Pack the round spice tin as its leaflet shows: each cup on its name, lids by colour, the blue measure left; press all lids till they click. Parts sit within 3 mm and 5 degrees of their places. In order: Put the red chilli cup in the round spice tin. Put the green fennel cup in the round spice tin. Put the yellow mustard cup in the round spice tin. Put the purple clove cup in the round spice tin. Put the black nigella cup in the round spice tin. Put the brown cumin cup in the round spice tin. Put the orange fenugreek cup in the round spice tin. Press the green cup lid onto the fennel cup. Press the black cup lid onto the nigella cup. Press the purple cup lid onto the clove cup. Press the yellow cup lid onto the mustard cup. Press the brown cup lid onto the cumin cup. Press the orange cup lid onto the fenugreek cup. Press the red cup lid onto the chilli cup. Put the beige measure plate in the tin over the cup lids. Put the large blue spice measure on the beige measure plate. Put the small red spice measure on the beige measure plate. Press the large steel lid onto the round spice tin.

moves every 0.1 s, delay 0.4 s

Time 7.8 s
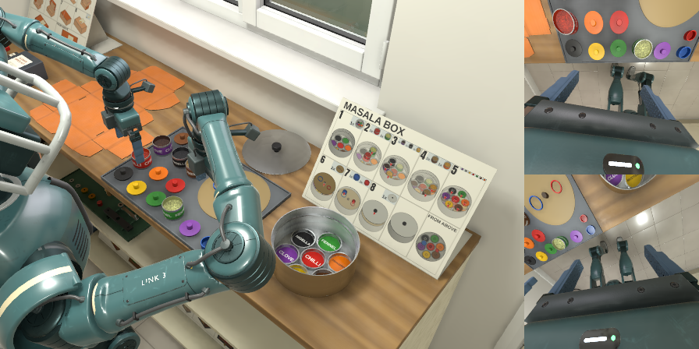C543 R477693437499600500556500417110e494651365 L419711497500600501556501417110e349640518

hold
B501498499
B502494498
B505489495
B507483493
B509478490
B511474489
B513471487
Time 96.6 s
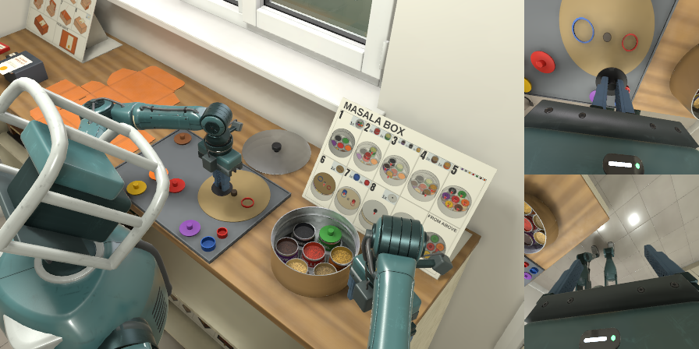C543 R547693362499600500544500410110e527659293 L478737487500600500574500432015e406693502

L547496478
L546498478
L545500479
L539502482
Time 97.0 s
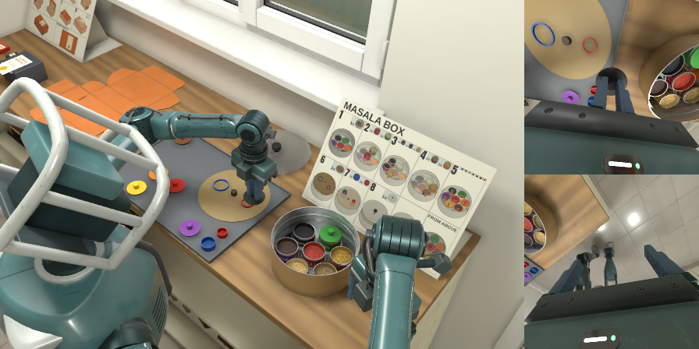C543 R547693362499600500544500410110e527659293 L499735477499600500574500432015e430698498

L528505487
L517505492
L507502497
hold
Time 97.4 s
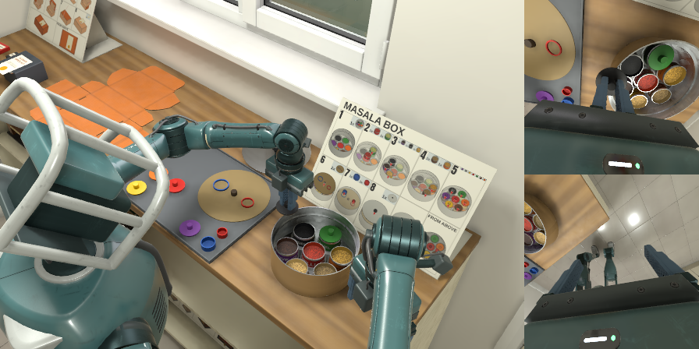C543 R547693362499600500544500410110e527659293 L520734468499600500574500432015e451697489

hold
hold
L500512500e499501501
L501523500
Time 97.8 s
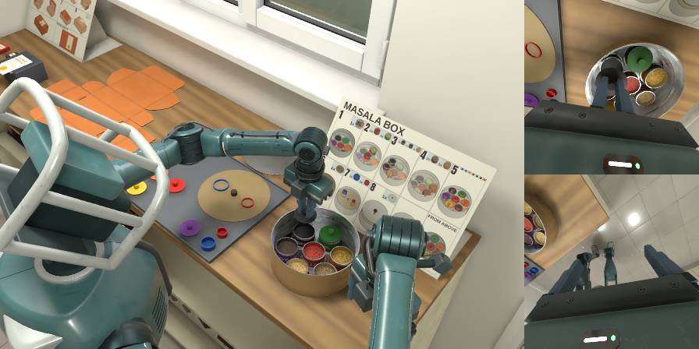C543 R547693362499600500544500410110e527659293 L528735464500600500574500432015e458697483

L501528500
L500526499
L500520500
L500514500
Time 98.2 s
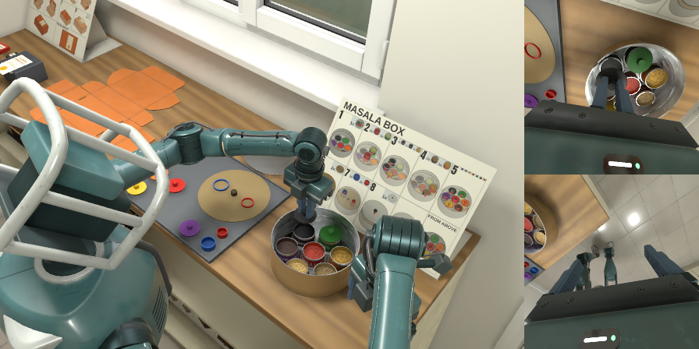C543 R547693362499600500544500410110e527659293 L528737464500600500574500432015e458697484

L500512500
L500513500
L500515500
L500519500
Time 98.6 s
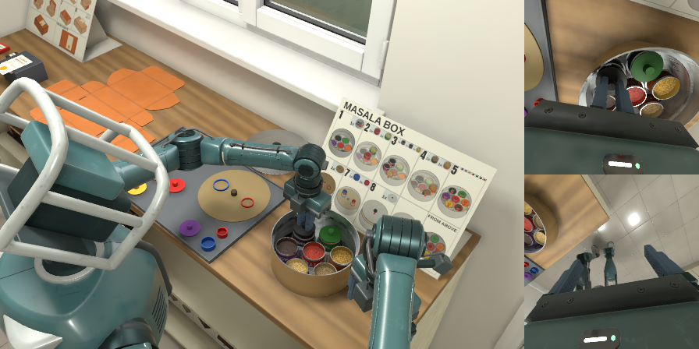C543 R547693362499600500544500410110e527659293 L528748464500600500574500432015e457702483

L500519500
L500517500
L500510500
L500503500
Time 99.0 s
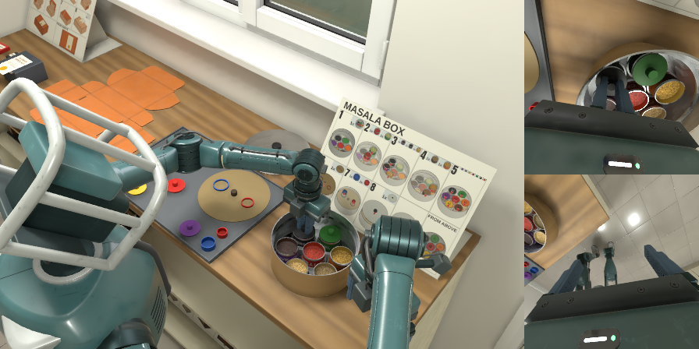C543 R547693362500600500544500410110e527659293 L528751464501600500574500432015e456703483

L500501500
hold
hold
hold
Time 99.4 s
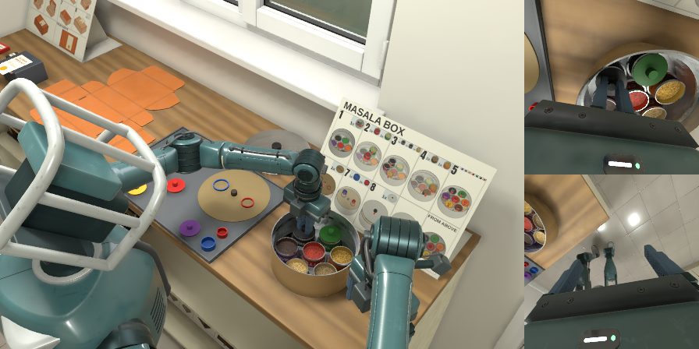C543 R547693362500600500544500410110e527659293 L528751464500600500574500432015e456704482

L500501500500500500513
hold
hold
hold
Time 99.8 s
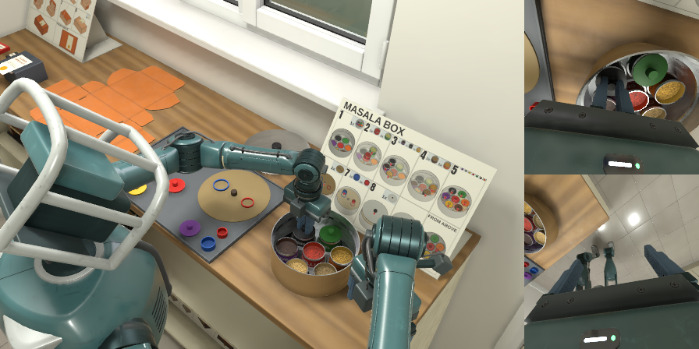C543 R547693362499600500544500410110e527659293 L528751464500600500574500432015e456704483

L499499500
L499488500
L500474500
L498463501
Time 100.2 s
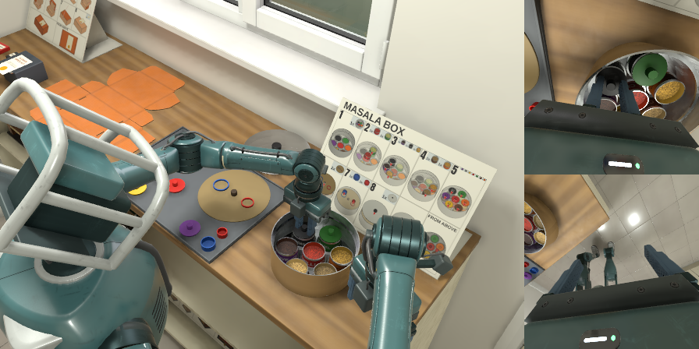C543 R547693362499600500544500410110e527659293 L528751464500600500574500432028e456704483

L494460501
L484465502e491481512
L473475503e481478519
L461487504e469481524
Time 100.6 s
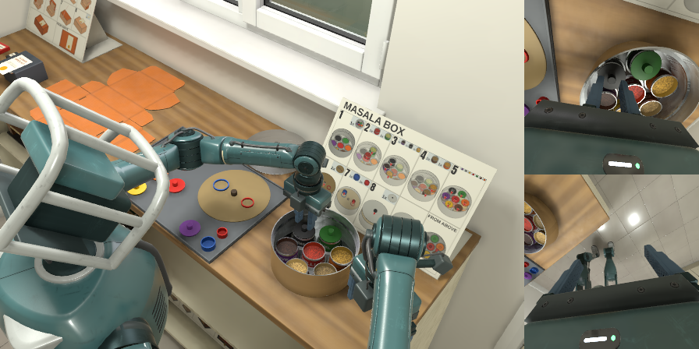C543 R547693362499600500544500410110e527659293 L528743464500600500574500432028e457701483

L454497505e462489524
L451505505
L451510505
L451514505
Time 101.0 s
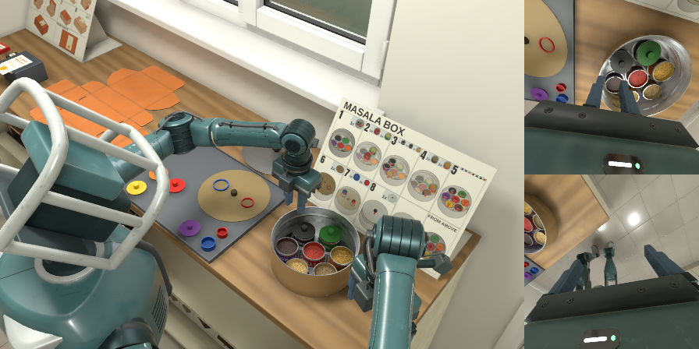C543 R547693362499600500544500410110e527659293 L519729465501600500573500432028e453693488

L451515505
L452516505
L452516505
L452516505
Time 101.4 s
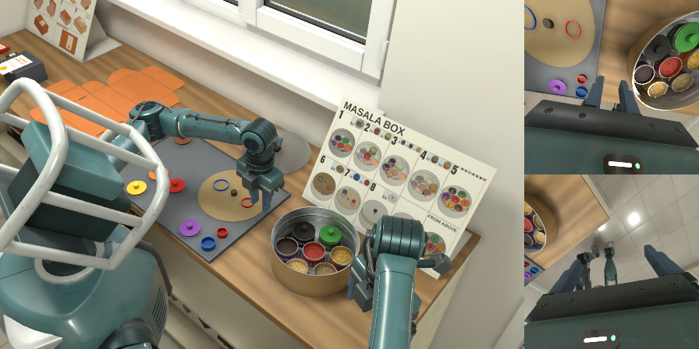C543 R547693362499600500544500410110e527659293 L498732467501600501574500432028e434692498

L453517504499500501500
L456518504
L460518504
L469515504
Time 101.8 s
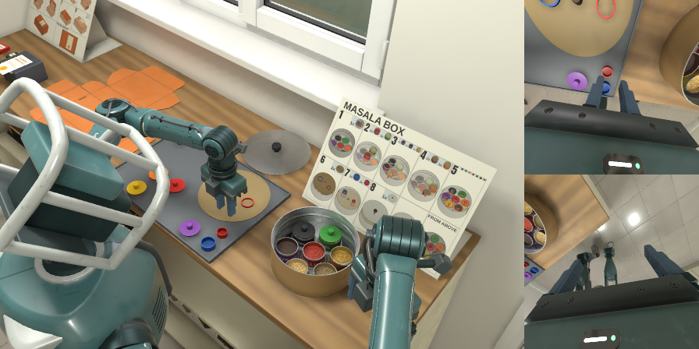C543 R547693362499600500544500410110e527659293 L477739469501600501574500432028e413692502

L478512502
L489506501
hold
L500500500
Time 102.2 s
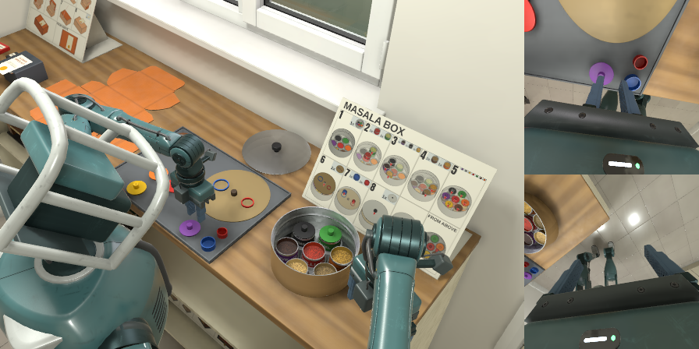C543 R547693362499600500544500410110e527659293 L458747471500600500574500432028e391688500

hold
L500502500
L500511502
L501519503
L501519502
L500515500
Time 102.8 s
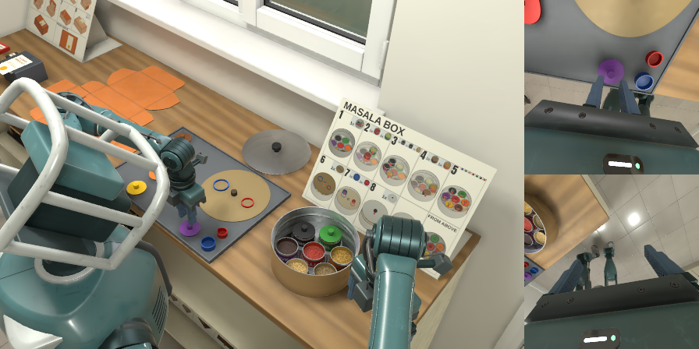C543 R547693362499600500544500410110e527659293 L454749471500600500574500432028e385686499

L500510499
L501505500
hold
hold
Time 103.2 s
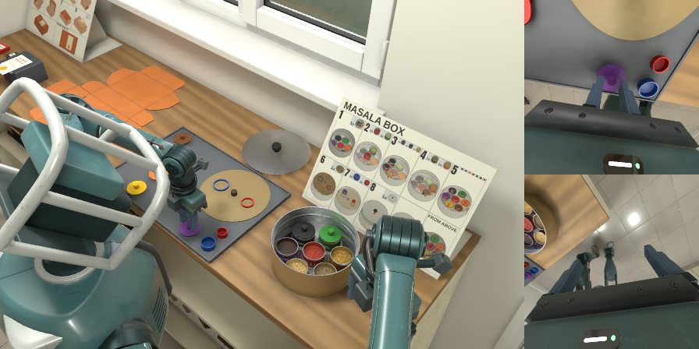C543 R547693362499600500544500410110e527659293 L454755472500600500574500432028e386687499

hold
L500500500500499500472
hold
L500500500500500500500
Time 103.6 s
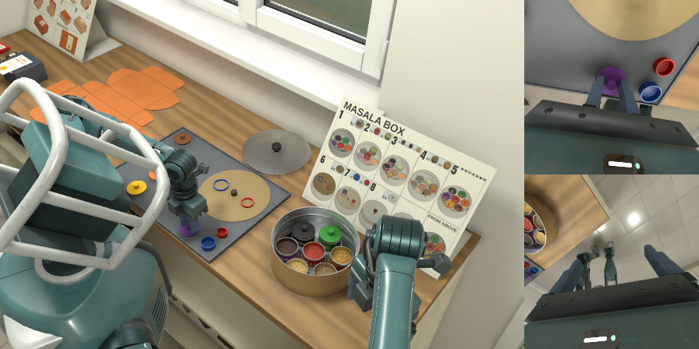C543 R547693362499600500544500410110e527659293 L454758472500600500574500432028e386688499

hold
hold
hold
L501493500
L504481499
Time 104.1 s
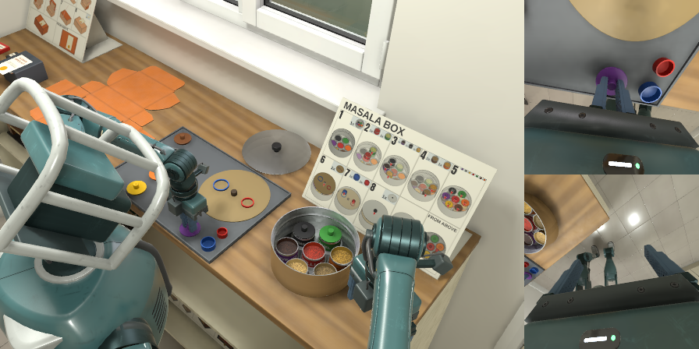C543 R547693362499600500544500410110e527659293 L454758472500600500574500433015e386688499

L512472496
L522467492
L532469489
L540475487
L544480486
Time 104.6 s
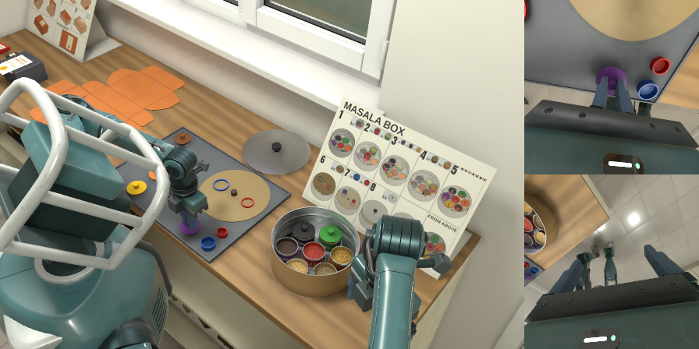C543 R547693362499600500544500410110e527659293 L455756472500600500574500433015e386687499

L545484485e555507499
L546487484e555502495
L546488485e553502491
L546490485
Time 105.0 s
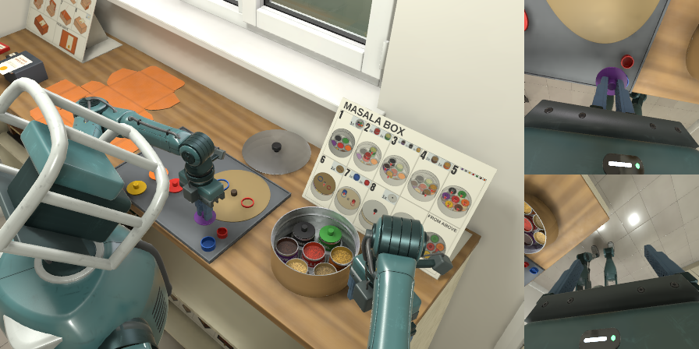C543 R547693362499600500544500410110e527659293 L468741467500600500574500433015e402692502

L547492484
L546496484
L545501485
L538505488501500499500
